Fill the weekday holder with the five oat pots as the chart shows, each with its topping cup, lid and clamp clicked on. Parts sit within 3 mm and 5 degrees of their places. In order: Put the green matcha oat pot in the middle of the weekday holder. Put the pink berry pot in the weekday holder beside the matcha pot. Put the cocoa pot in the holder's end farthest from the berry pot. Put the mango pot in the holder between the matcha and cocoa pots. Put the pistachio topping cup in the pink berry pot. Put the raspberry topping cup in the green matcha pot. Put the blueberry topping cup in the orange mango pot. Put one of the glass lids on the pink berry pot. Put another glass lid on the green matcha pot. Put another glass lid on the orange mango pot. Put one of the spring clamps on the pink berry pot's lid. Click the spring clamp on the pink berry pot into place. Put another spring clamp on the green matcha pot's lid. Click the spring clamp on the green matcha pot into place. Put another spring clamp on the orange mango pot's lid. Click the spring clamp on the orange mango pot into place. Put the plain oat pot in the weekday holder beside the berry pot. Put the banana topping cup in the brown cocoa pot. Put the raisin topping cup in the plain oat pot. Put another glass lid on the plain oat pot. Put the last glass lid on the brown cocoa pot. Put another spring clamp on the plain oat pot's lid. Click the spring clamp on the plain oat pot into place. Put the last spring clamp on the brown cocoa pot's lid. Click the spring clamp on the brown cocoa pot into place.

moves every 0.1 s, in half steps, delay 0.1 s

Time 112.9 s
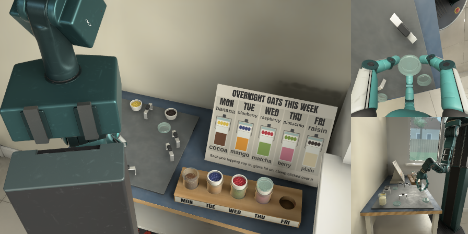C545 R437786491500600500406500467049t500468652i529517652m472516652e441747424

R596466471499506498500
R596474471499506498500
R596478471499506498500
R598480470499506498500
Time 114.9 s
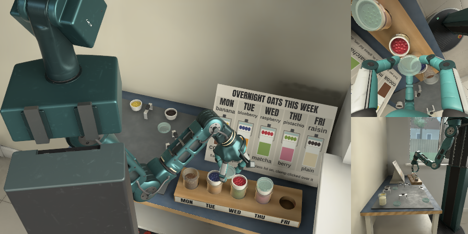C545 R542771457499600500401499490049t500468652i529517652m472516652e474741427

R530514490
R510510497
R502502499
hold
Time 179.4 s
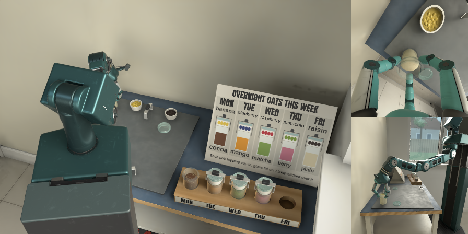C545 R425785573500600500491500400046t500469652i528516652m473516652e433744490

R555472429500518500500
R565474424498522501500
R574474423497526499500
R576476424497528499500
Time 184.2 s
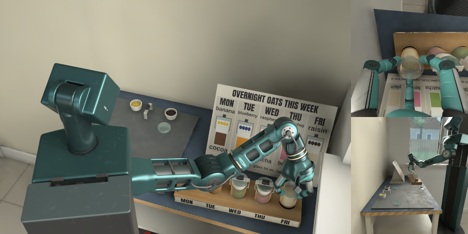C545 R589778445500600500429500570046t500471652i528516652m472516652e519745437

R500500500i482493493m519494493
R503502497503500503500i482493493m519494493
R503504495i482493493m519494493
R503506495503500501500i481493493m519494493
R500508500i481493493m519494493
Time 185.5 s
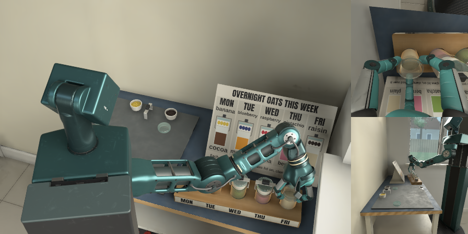C545 R589783444498600502429497570046t500471652i528516652m472516652e519747436

R500506500i481494493m520494492
R500506500i481494493m519494493
Ri482494493m519495493
Ri481494493m519495493
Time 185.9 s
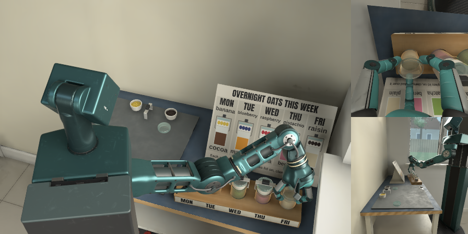C545 R590785444498600502429498570046t500471652i528516652m472516652e519747436

Ri481494493m519495493
Ri481494493m519495493
Rt500506498i488496496m513497496
Rt500501499i497499499m503499499
Rt500499500i501500500m499500500
R496498501t500499500i501501500m499501500
R496494501t500498500i501501500m499501500
R496482501t500498500i502501500m498501500
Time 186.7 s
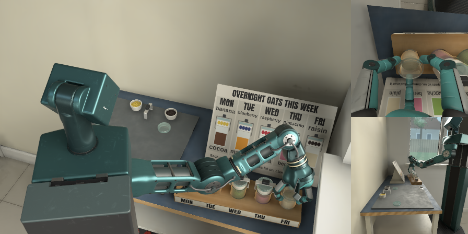C545 R589785444498600502429497570050t500469652i530518652m470517652e518748436

R494462502t500492500i506503500m494503500
R488434508500498500500t500492500i506504500m494504500
R478416518500494500500t500493500i506503500m495503500
R459420535500490500500t500498500i501500500m499501500
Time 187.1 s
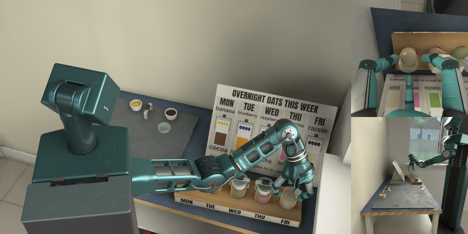C545 R587774446498600502428498569064t500461652i536521652m465520652e519744438

R440434549501488502500i498499500
R428458557499486503500m501499500
R430480557498484501500t500501500
R445494550499482498500t500504499i496497499m505497499
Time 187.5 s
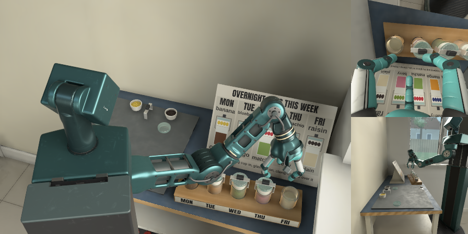C545 R575762456498600501422498562065t500460652i535520652m464521652e515747446

R457500548501480496500t500500501i500500501m501500500
R450506559499476492500i500500501
R437506571499470490500t500499501
R427508579499466490500
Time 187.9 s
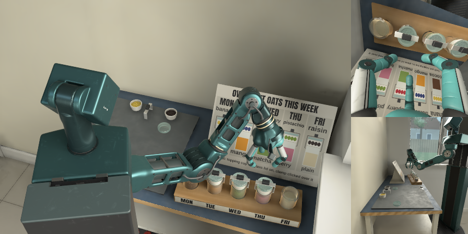C545 R564762468504600501413503548063t500460653i535520653m466520652e506754453

R422508578499466492500
R420510577499466496500
R421510574499466498500
R419510573499466498500
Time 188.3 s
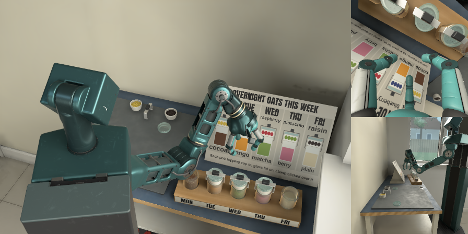C545 R547764485509600502403508524063t500460653i534520653m466520652e494761461

R417510574500466500500
R416512570500466500500
R415512568499466503500
R414514564499468504500
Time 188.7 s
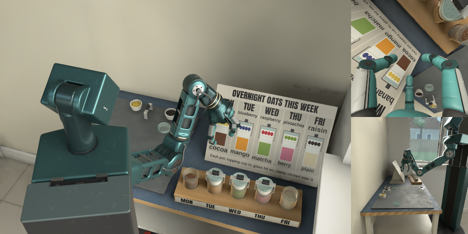C545 R529767501509599504400509499063t500460653i534520653m466520652e482764467

R411516563499468504500
R411516561497468505500
R410516559496468508500
R409518555494470508500
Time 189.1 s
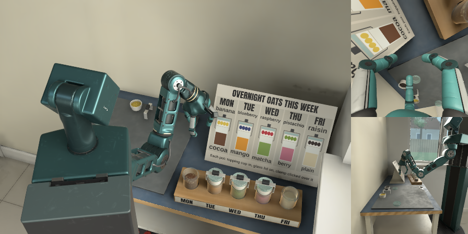C545 R510770514505600503403506475063t500460653i534520653m466520652e471766472

R412516554494472508500
R421514555496472506500
R428512557497472505500
R429512565501472502500
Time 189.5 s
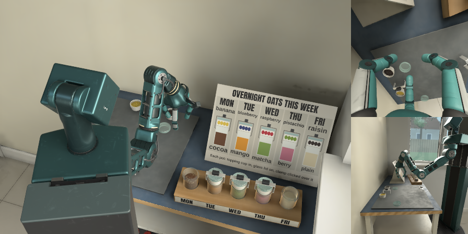C545 R491773526500600499411500455063t500460653i534520653m466520652e462764477

R426512575503470501500
R423512580503468501500
R426512581502470499500
R428514583502472499500
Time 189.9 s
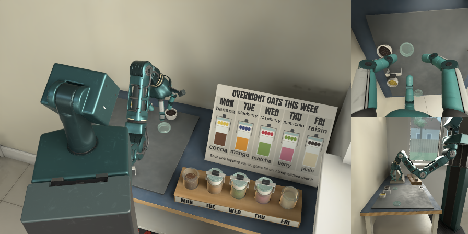C545 R475776542499600499424499436063t500460653i534520653m466520652e454760482

R430516582502474499500
R433518583503478501500
R434520583503480501500
R438524579503482501500
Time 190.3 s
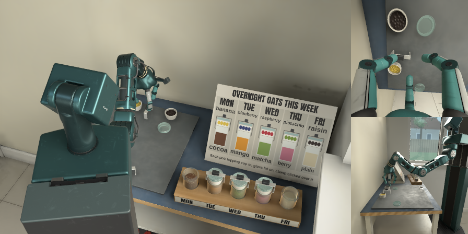C545 R460780560499600499437499423062t500460653i534520653m466520652e446749488

R448526567504486499500
R466524545504492499500
R483518525
R496510512
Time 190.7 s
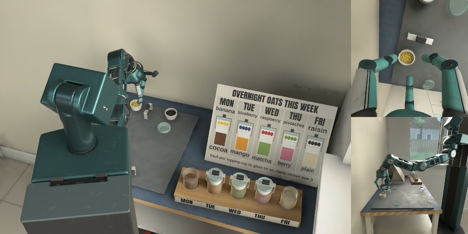C545 R450785572500600499444499417062t500460653i534520653m466520652e442737493

R499504504503500501500
hold
hold
R502508499
